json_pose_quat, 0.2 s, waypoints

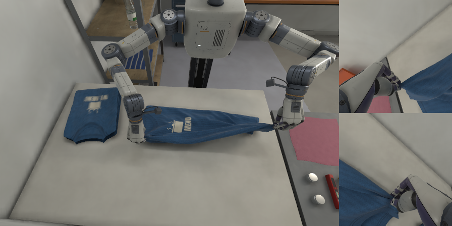R 614 -323 866, -21 0 -98, 98 0 -21, 1, tips 14 35 125, 22 51 126, 2 52 127, -13 47 122, -28 49 109. L 571 273 990, 0 0 -100, -100 0 0, 0, tips 15 -39 126, 22 -52 126, 4 -49 127, -12 -47 122, -28 -49 109. Base. Camera 950 -146 1641, -54 -6 -84, -8 100 -2
{"right": {"position": [0.614, -0.323, 0.866], "rotation": [0.074, -0.705, -0.702, 0.072], "gripper": 0.001, "thumb": [0.014, 0.035, 0.125], "index": [0.022, 0.051, 0.126], "middle": [0.002, 0.052, 0.127], "ring": [-0.013, 0.047, 0.122], "little": [-0.028, 0.049, 0.109]}, "left": {"position": [0.571, 0.273, 0.990], "rotation": [0.002, 0.708, -0.706, -0.001], "gripper": 0.000, "thumb": [0.015, -0.039, 0.126], "index": [0.022, -0.052, 0.126], "middle": [0.004, -0.049, 0.127], "ring": [-0.012, -0.047, 0.122], "little": [-0.028, -0.049, 0.109]}, "base": [0.000, 0.000, 0.000]}

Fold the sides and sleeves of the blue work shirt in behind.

{"right": {"position": [0.619, -0.322, 0.859], "rotation": [0.083, -0.704, -0.701, 0.078], "gripper": 0.000, "thumb": [0.021, 0.077, 0.102], "index": [0.018, 0.027, 0.113], "middle": [0.005, 0.037, 0.118], "ring": [-0.012, 0.047, 0.122], "little": [-0.027, 0.049, 0.109]}, "left": {"position": [0.576, 0.275, 0.981], "thumb": [0.020, -0.078, 0.104], "index": [0.019, -0.030, 0.116], "middle": [0.005, -0.036, 0.119]}}
